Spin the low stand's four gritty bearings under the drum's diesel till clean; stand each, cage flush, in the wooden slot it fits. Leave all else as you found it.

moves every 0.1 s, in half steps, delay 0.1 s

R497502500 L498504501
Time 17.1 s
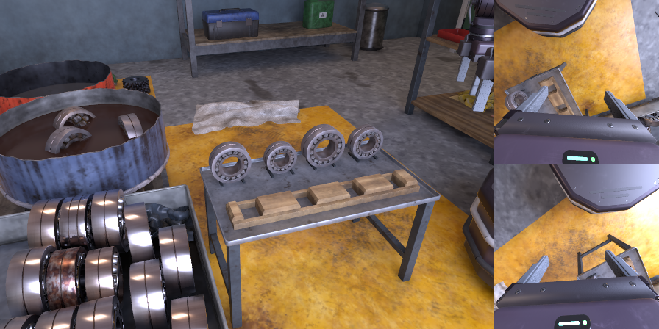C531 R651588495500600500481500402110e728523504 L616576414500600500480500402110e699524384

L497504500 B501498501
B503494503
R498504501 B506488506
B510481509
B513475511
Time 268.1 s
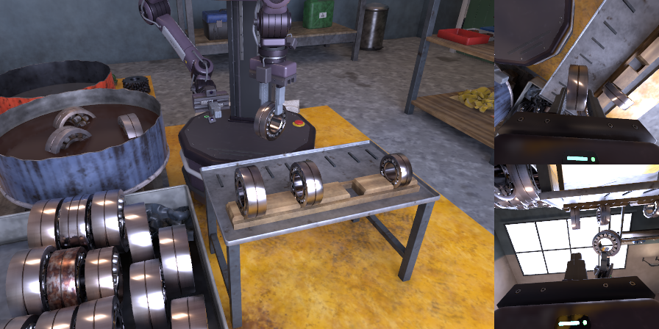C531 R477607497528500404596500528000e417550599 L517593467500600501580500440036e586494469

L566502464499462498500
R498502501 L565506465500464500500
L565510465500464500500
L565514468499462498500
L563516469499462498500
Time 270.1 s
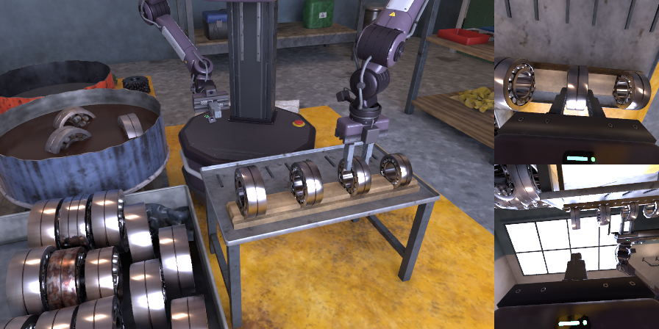C531 R477607497528500404596500528000e416550599 L564619441500600500596500528036e603503483

L500502503
hold
R500500500500500500540 L500510503500500500540
R500500500500500500540
R500502500500500500540
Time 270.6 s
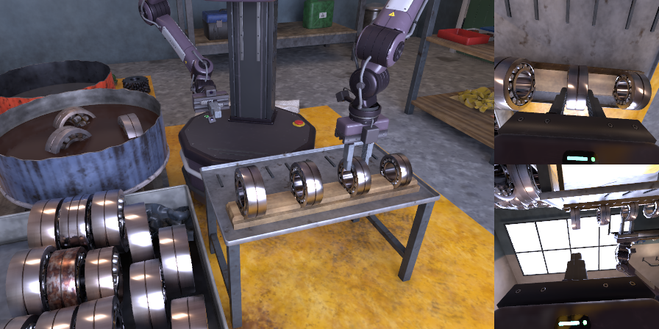C531 R477607497528500404596500528000e416550599 L564619441500600499596500528036e603503483

R500502500500500500540
R498502501500500500540
R500502503500500500540 L500500500500500500500
R498502501499500498540
R498502501499500498535
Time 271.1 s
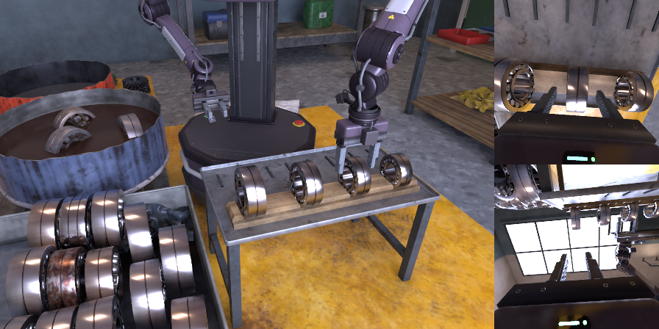C531 R477607497528501404596500528048e416550599 L564620441500600500596500528076e602503483

L500500503
hold
L500496500
L500482500
L498466501
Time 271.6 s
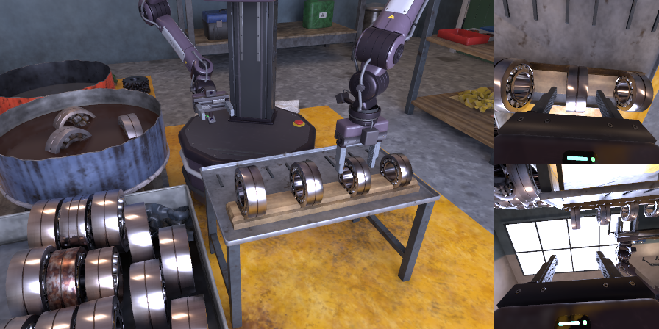C531 R477607497528500404596500528076e416550599 L564620441500600500596500528076e603503483

L498452507
L495444515
L489448530
L485456547e522476526
L485462556
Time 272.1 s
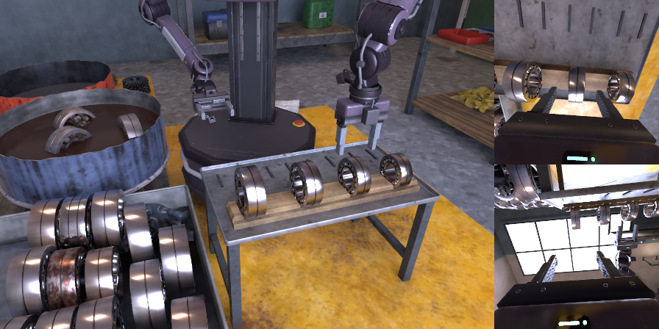C531 R477607497528500404596500528076e416550599 L563607445500600500596500528076e608499488

L482468555
L485478547
L491484532
L496492517
L497498505
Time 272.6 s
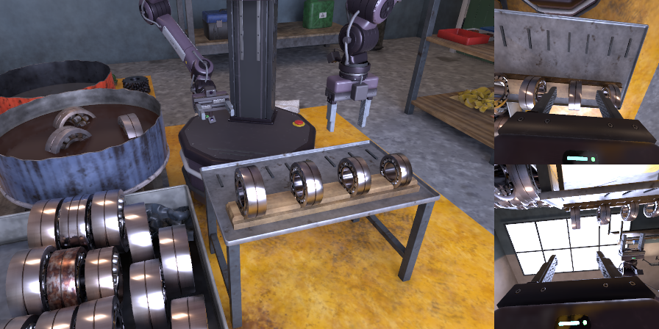C531 R477607497528500404596500528076e417550599 L559599457500600500596500528076e613496494

hold
hold
hold
hold
hold
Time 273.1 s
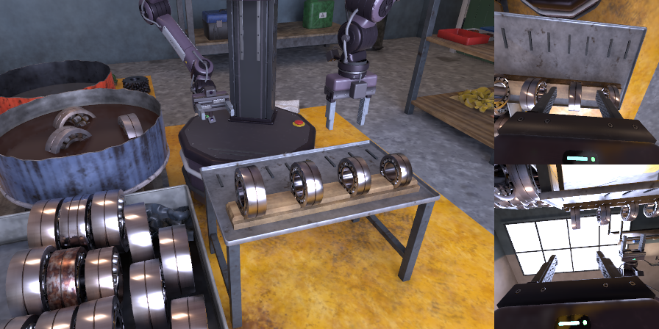C531 R477607497528500404596500528076e417550599 L559599458500600500596500528076e613495494

L498500501
hold
hold
hold
hold
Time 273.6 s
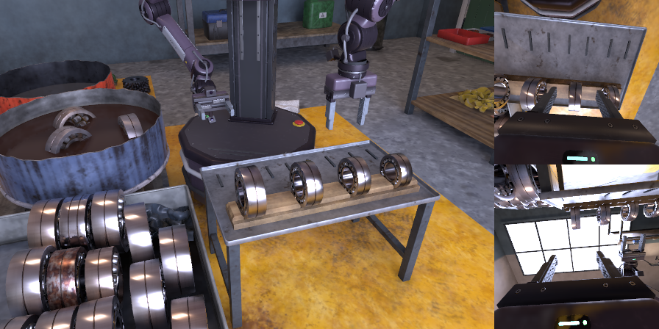C531 R477607497528500404596500528076e417550599 L559599458500600500596500528076e613495494

hold
hold
hold
hold
hold
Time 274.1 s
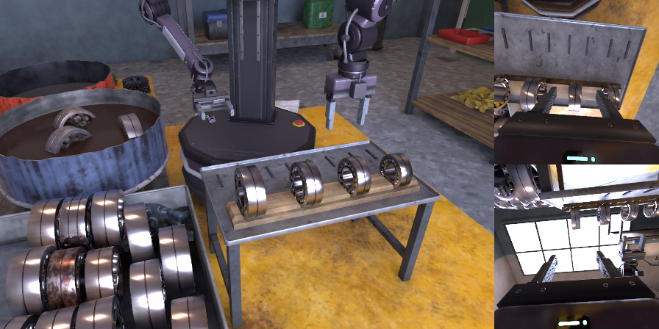C531 R477607497528500404596500528076e417550599 L559599458500600500596500528076e613495494

hold
hold
hold
hold
hold
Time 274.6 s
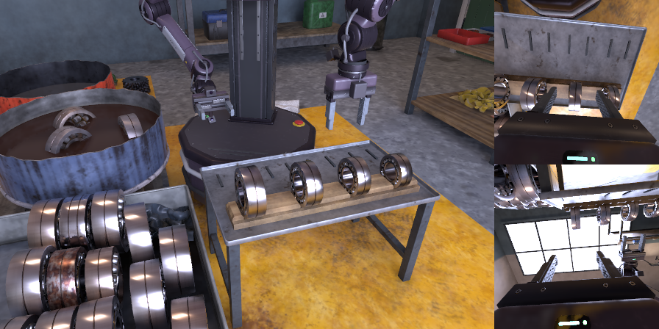C531 R477607497528500404596500528076e417550599 L559599458500600500596500528076e613495494

hold
hold
hold
hold
hold
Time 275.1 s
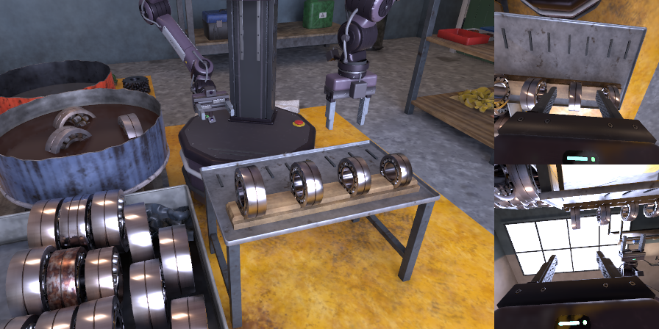C531 R477607497528500404596500528076e417550599 L559599458500600500596500528076e613495494

done
